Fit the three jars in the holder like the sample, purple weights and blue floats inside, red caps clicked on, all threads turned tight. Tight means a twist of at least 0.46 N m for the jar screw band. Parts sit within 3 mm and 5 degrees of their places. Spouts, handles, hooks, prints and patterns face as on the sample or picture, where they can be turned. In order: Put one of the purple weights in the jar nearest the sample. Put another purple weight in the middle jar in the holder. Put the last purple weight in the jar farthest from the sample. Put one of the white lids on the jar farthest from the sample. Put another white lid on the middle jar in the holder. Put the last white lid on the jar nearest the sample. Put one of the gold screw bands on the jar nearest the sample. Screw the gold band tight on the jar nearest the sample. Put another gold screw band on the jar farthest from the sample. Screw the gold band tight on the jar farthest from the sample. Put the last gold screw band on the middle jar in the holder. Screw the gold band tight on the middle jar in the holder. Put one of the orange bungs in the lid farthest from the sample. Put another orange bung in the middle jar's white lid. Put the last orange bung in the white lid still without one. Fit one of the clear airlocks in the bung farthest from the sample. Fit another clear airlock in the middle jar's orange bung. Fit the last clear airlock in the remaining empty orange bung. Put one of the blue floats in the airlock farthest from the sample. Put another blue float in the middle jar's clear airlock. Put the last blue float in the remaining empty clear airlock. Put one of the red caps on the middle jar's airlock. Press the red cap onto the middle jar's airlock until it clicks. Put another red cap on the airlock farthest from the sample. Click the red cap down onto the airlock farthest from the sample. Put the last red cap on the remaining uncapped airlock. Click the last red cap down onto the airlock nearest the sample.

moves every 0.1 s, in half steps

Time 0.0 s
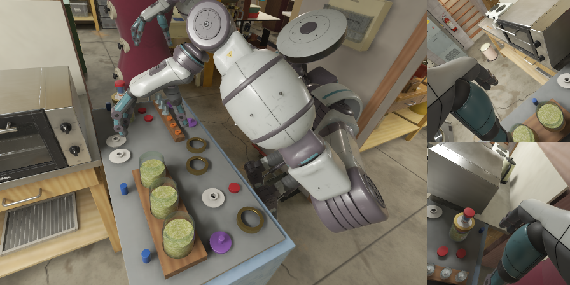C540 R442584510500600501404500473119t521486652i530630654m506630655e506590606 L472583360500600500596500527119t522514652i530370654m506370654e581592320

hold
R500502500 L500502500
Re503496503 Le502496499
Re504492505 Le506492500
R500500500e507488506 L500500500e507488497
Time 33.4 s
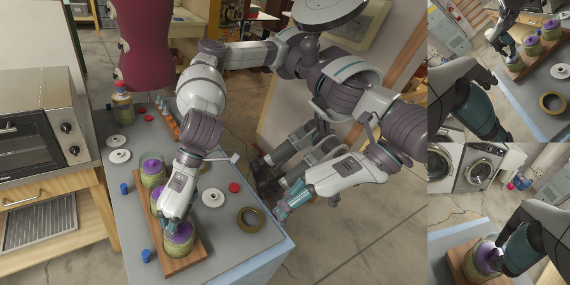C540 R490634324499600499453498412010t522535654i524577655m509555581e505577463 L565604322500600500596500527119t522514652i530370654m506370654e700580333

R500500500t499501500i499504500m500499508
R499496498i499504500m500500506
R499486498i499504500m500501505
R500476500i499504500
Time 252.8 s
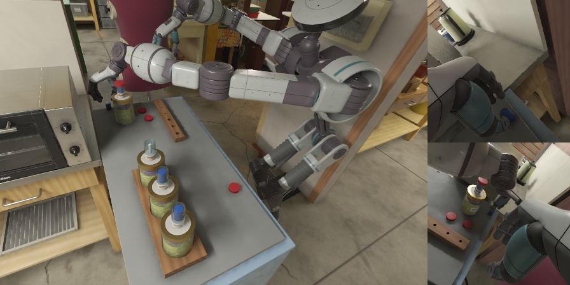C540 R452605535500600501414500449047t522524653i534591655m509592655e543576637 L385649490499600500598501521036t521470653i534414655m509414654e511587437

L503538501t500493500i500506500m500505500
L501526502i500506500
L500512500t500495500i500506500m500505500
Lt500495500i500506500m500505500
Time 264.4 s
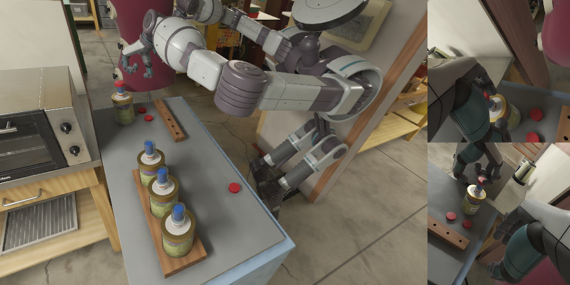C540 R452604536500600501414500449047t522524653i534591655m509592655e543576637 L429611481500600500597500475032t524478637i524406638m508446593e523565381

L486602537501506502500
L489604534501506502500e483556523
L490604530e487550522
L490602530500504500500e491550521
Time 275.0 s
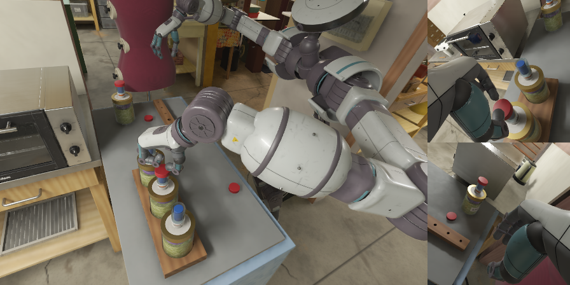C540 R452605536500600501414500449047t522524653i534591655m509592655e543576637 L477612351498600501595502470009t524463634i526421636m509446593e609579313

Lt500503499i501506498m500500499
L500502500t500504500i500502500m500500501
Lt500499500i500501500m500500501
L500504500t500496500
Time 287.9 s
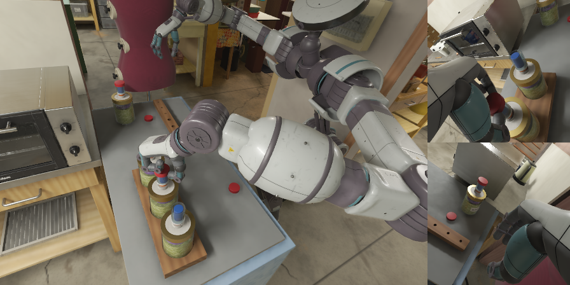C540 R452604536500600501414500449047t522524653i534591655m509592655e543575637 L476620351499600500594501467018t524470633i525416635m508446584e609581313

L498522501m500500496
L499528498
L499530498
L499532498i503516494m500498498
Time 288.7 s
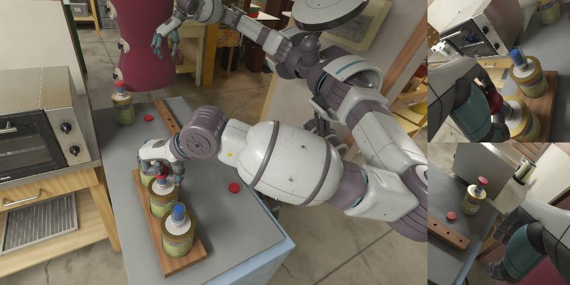C540 R452604536500600501414500449047t522524653i534591655m509592655e543576637 L476623351498600500594502467016t524468633i527420634m508443576e609581313

hold
hold
hold
L503532501
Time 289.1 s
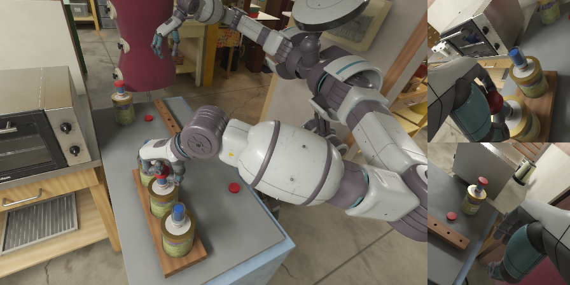C540 R453604536500600501414500449047t522524653i534591655m509592655e543576637 L476623351497600499594502467016t524467633i527420634m508443577e609581313

L503522501
L501514502
L501506502t501487495i501511495
L503504501t500496498i500504498m500500501
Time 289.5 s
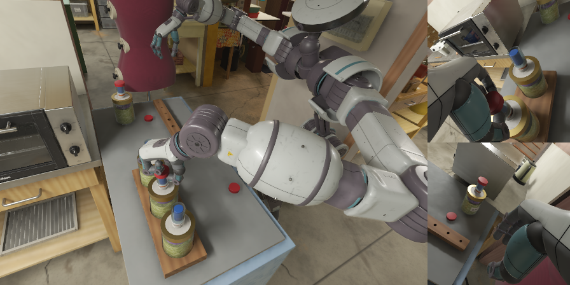C540 R452605535500600501414500449047t522524653i534591655m509592655e543576637 L476623351498600499594501467015t524467634i527420635m508443577e609581313

Lt500501500i501500500m500499500
Li501500500
Lt500501500i500500499
Lt500501499i500500499
Lt500503499i499497499m500501502
Lt500508501i499492500m500503505
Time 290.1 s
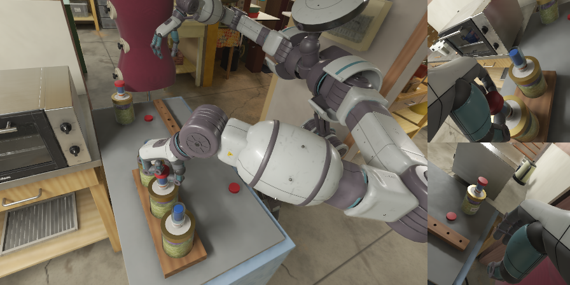C540 R452604535500600501414500449047t522524653i534591655m509592655e543576637 L476622351499600500594501467020t524470634i527416635m508442577e609581313

Lt499511503i497488502m500503511
Lt499508505i497489504m500502514
Lt499502502i498495503
Lt500499500i499500502m500500510
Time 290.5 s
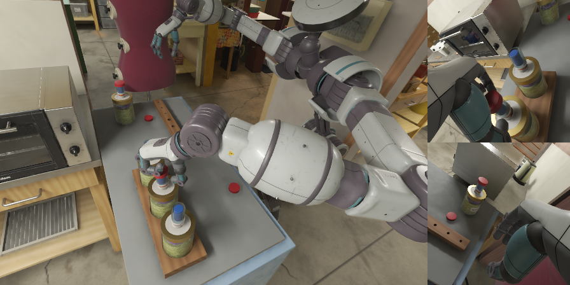C540 R452604536500600501414500449047t522524653i534591655m509592655e543576637 L476622351498600500594501467034t523480637i524404638m509446588e610581313

Lm500499511
Li500501500m500498511
L498512501m499497510
hold
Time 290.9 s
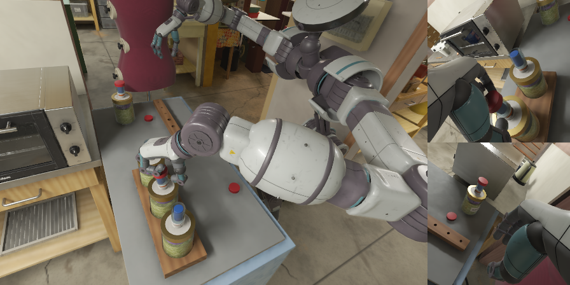C540 R453604536500600501414500449047t522524653i534591655m509592655e543576637 L477621351498600500594502467032t524479637i524405639m509447594e610581313

hold
hold
L498512501
L498506501m500498506
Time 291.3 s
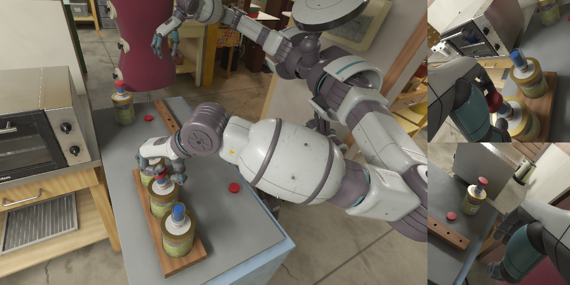C540 R452604536500600501414500449047t522524653i534591655m509592655e543576637 L476621351498600500594502467032t524479637i524406638m508446595e609581313

L497502503m500498505
L497498503
L498494501
L498492501
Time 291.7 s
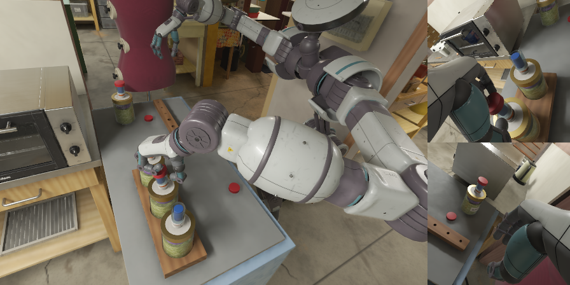C540 R452604536500600501414500449047t522524653i534591655m509592655e543576637 L476620351499600500594501467033t524479637i524406638m508445599e609581313

Lm501500496
Lm500501494
Lm500501494
hold
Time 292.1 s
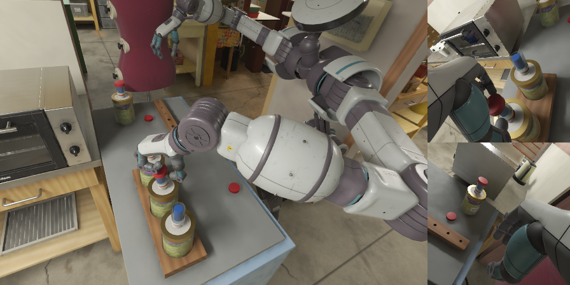C540 R452604535500600501414500449047t522524653i534591655m509592655e543576637 L476619351499600500594501467033t524479637i524406638m508445595e608581313

Lt501498497i501502497
L496500500t500495497i501505497
L493502498t500495497
L493502498t500496499i500504499
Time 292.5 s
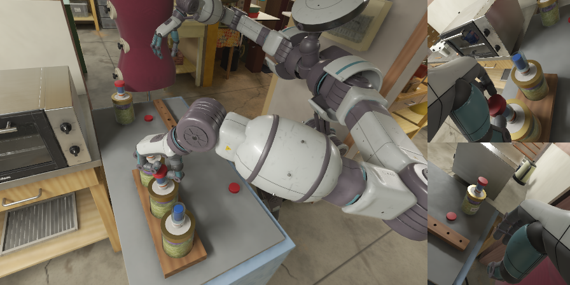C540 R452604535500600501414500449047t522524653i534591655m509592655e543576637 L475619351499600500594501467027t524475634i525410635m508445593e608581313

Li500505500
L500500500i501505500
Lt500503501i501505500
Lt500500499i500501500
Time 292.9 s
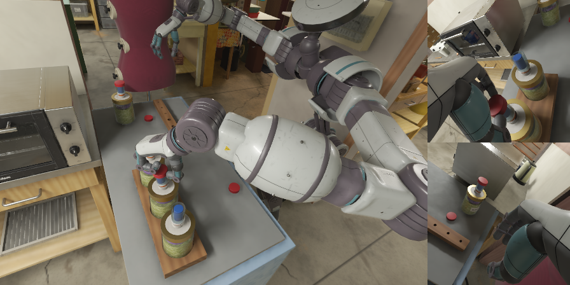C540 R452604535500600501414500449047t522524653i534591655m509592655e543576637 L475619351499600500594501467024t524475634i526415635m508445593e607581313

Lt500496499i500502499m500500498
Lt500493498i500504498m500501496
Lt501493499i501506498
L503500501m500500496
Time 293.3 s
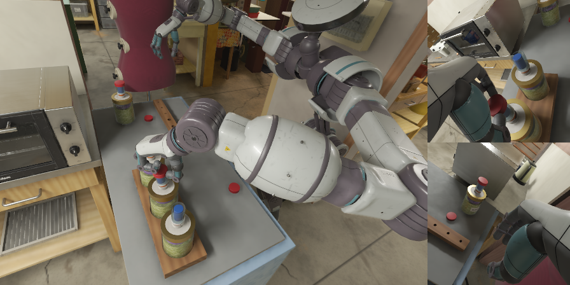C540 R452604535500600501414500449047t522524653i534591655m509592655e543576637 L475619351499600500594501467021t524472633i525415635m508446590e607581313

L504500500t500494499i501507498m500500496
L506502500m500500496
L507502502t500494498m500500496
L507502502
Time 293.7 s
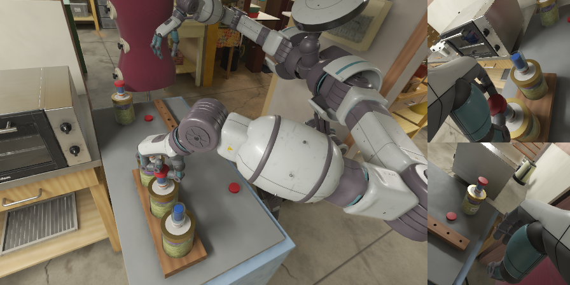C540 R452604535500600501414500449047t522524653i534591655m509592655e543576637 L476619351499600500594501467020t524471634i525415635m508446585e608581313

L506504500m501500496
hold
Lm500500496
hold
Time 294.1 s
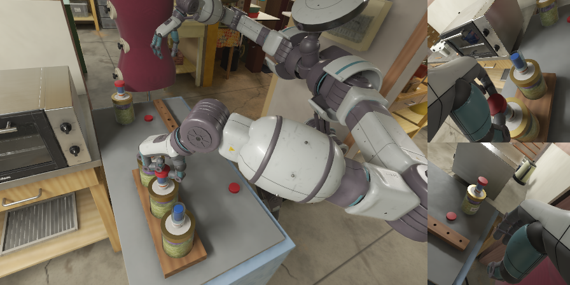C540 R452605536500600501414500449047t522524653i534591655m509592655e543576637 L477619351499600500594501467020t524470634i525415635m509446580e609581313

Lm500499498
Lt500496499i501505499
Lt500499500i500502500m500500501
Lt500501500i500501500
Li500499500
Lt500501500
Lt500501500i500499500
L501502502t500504500i499497500
